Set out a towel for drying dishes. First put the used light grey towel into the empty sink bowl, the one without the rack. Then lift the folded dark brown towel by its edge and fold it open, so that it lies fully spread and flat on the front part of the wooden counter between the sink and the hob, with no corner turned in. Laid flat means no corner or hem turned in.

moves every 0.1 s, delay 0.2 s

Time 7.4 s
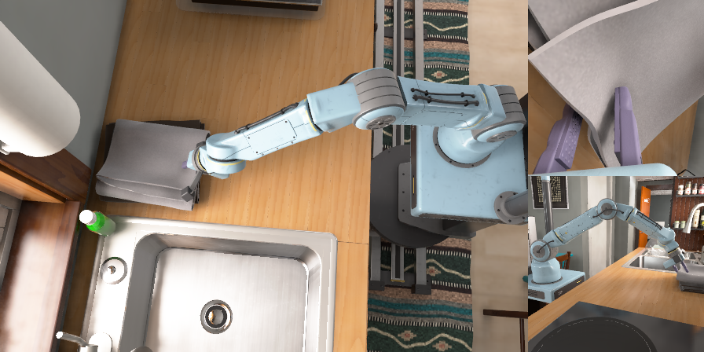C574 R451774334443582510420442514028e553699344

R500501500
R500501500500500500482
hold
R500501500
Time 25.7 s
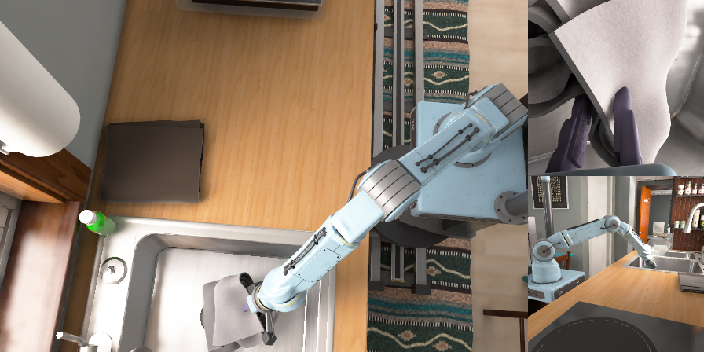C574 R489807248455586479418450472021e561716304

R501498500
R501496500500500500508
R503486501
R507471503
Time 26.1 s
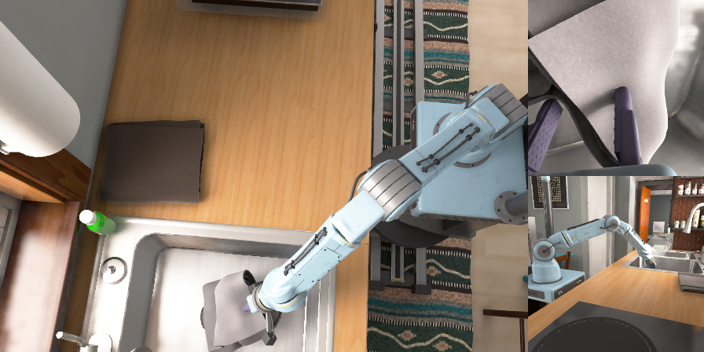C574 R489807248455587479418450471054e561716304

R508460506
R507457508
R502455512
R497453516
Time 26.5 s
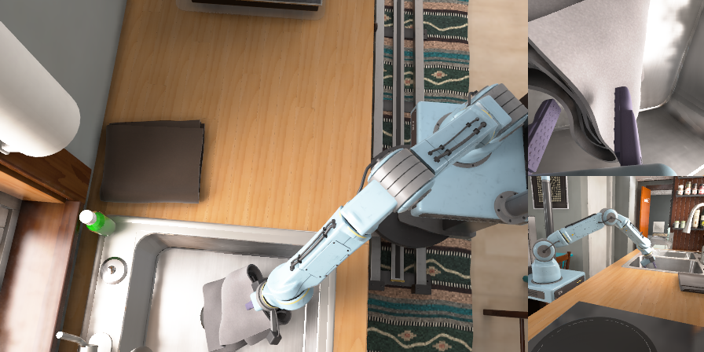C574 R492793249455587479418450471055e565707306

R492453521499501500500e502474527
R487454525499502500500e500478528
R482462529498507500500e500483524
R478473531496512501500
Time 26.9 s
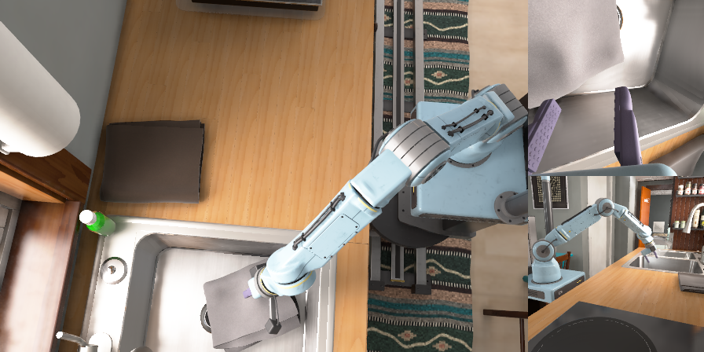C574 R490773257454586479418450472055e567694316

R472485537493518502500
R468494541490524502503
R465502544489528502500
R464505545489530502503
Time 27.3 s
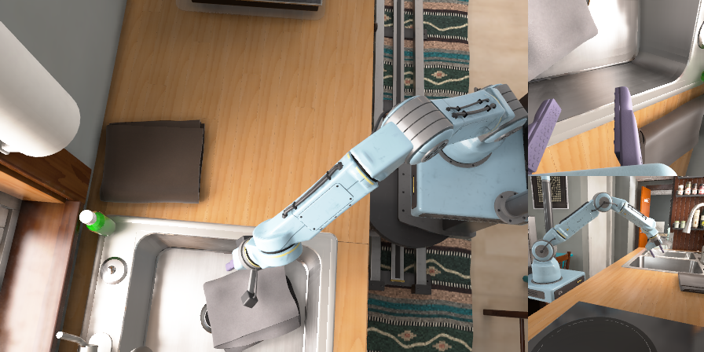C574 R479762272448584483415447495055e567688324

R463506545489531503500
R463506545489530503500
R464507546488530503500
R464507547488531503500
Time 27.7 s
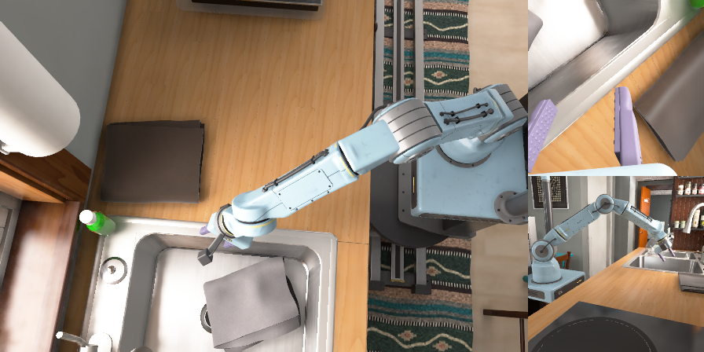C574 R463765292440580495426447542059e564691325

R468506541490528502503e485526496
R472506535491524502500e486527494
R480504525494517502500e490522496
R488502516496510502500e493514498
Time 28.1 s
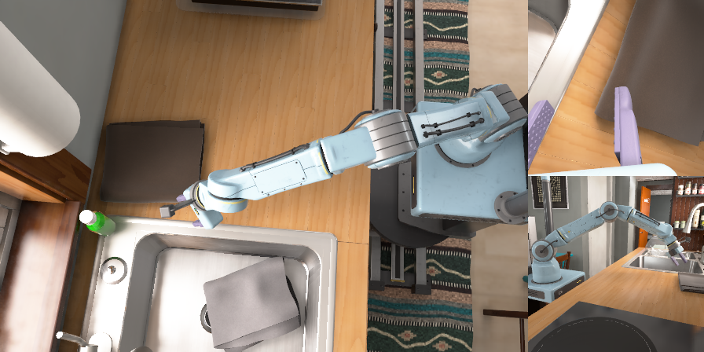C574 R449767312438578509455456577062e557701325

R495500508498505501500
R498500502
hold
hold
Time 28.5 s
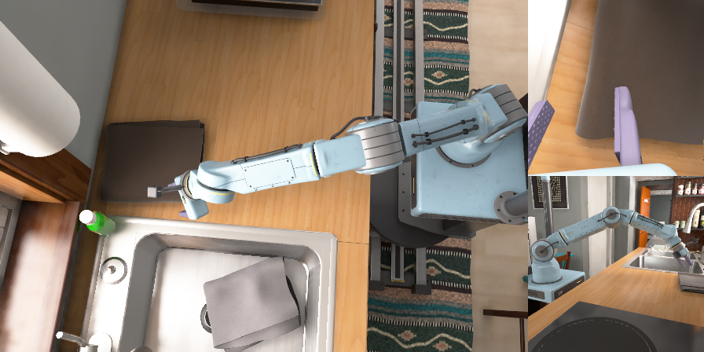C574 R444768318438578513467460585062e554708324

R503504502
R505510503
R507516504e504500491
R508520505e504502489
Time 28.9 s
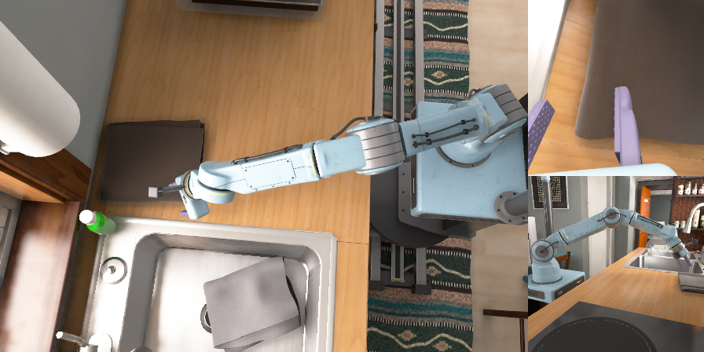C574 R445770319438578513467459585062e554708324

R506520504e502504491
R502517503e499507493
R500513500e499508494
R500508499e500506496
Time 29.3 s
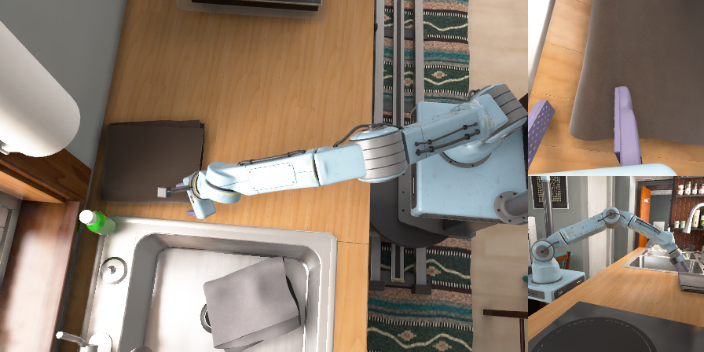C574 R447778320438578513467459585062e555709320

R500508500
hold
hold
R500506499502500499489
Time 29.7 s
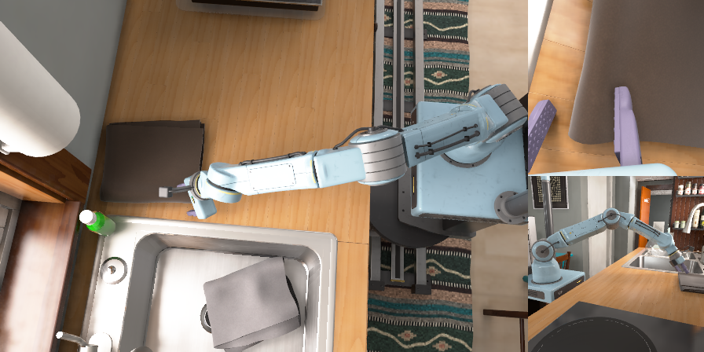C574 R447779320438577512467461586060e555710319

R501505498502500499477
R500504499e502505492
R500501499502500501478e502505490
R501500497
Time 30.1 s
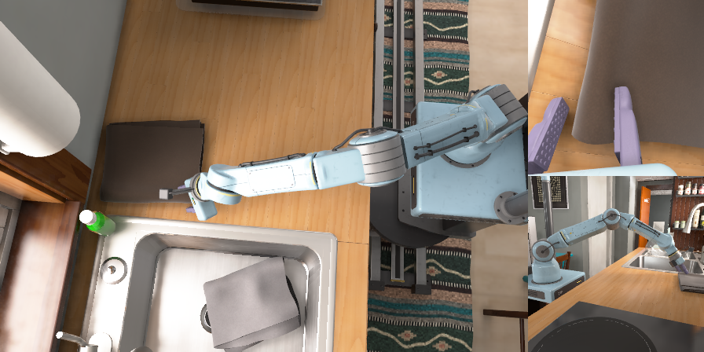C574 R448781320439578512467461586040e555711319

R501501497500500500482
R501501498
R501502498500500500481
R501502498
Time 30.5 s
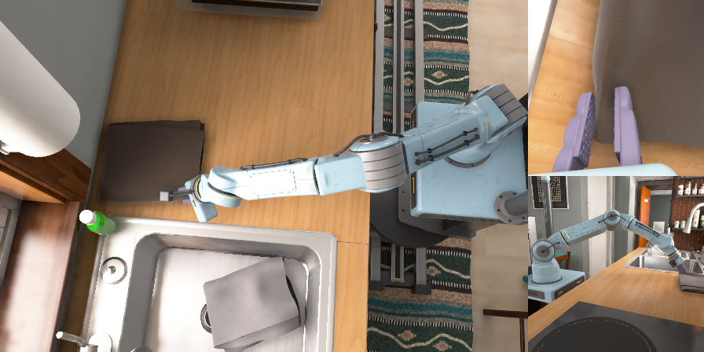C574 R448781319438578513467460585014e556712316

R501502498
R501502498
hold
hold
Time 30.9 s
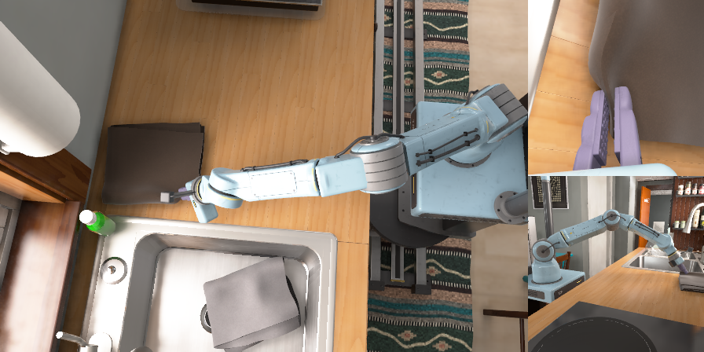C574 R448781318438577513467459585007e556712315

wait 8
R503502501500499499500
R506501505500497498500
R510500511501494497500
R514498517501492496500
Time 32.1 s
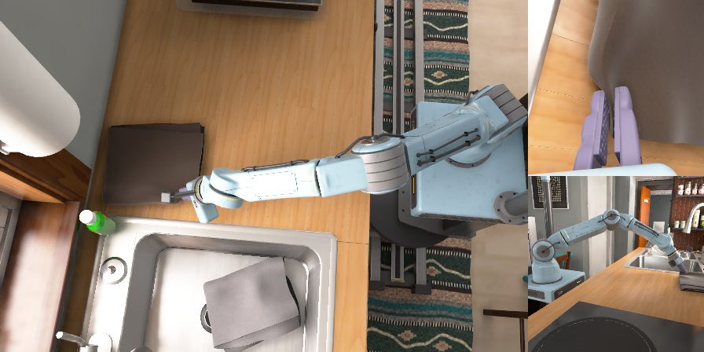C574 R449781318438577513466459585007e556711315

R518497521502490496500
R520496525502489496500
R519496529503487495500
R517497533503486495500
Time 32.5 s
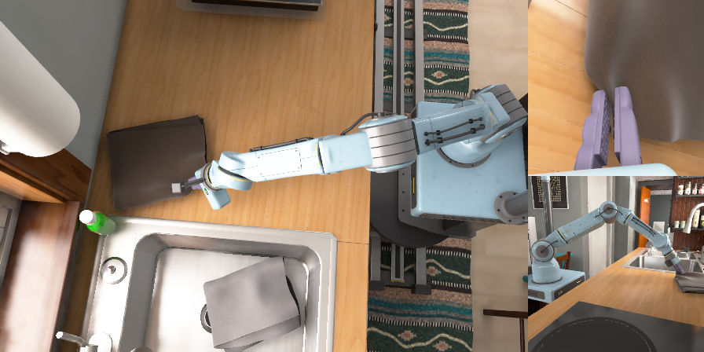C574 R456779326440580507454459579006e558702323

R515498536503486496500
R513499540504485496500
R511500542505484495500
R510501543505483495500
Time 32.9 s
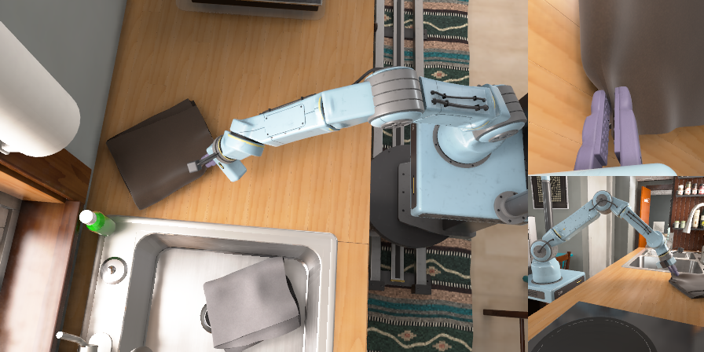C574 R463778340445583499436459565006e559691341

R509501544505483496500
R508500544505484497500
R507501545505484497500
R506501546506484497500e503505547
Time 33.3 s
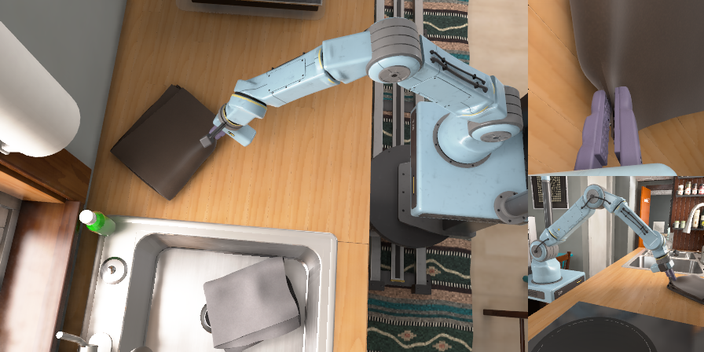C574 R468778359451587492420459544006e560687363

R505501546506484498500e504507545
R504501546506484498500
R504502545505485498500
R505501544505487499500
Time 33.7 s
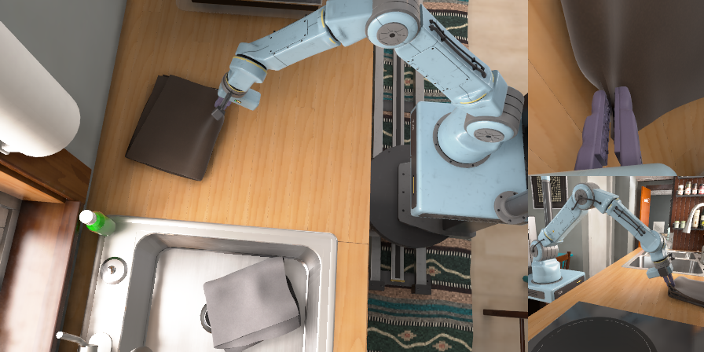C574 R470778379456589488411459520006e562689383

R509501541505489500500
R512501536504491500500
R516501531502494500500
R520502527
